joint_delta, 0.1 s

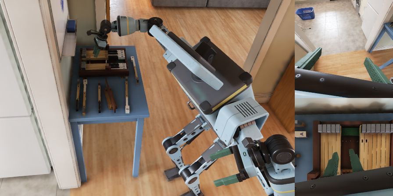R joints 76 97 -48 77 -79 65 -17, 440 -719 107, 36 -4 -93, -6 -100 2, 28. L joints 31 68 70 134 -74 98 -2, 345 413 352, 76 -31 -57, -51 -83 -23, 110. Torso joints 299. Base. Camera 802 710 1095, -35 -64 -68, -91 42 8

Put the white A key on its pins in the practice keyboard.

R499474527564476511449500 B500500500
